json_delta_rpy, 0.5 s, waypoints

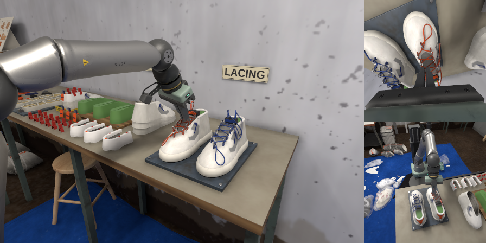R 625 17 138, 49 -3 -87, 21 97 9, 3. Base. Camera 69 -349 374, 77 52 -36, 56 -83 0

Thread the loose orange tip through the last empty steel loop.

{"arm": {"position": {"x": 15.4, "y": 90.8, "z": -6.3}, "rotation": {"roll": 18.1, "pitch": 10.1, "yaw": -48.4}, "grip": 0.00}}
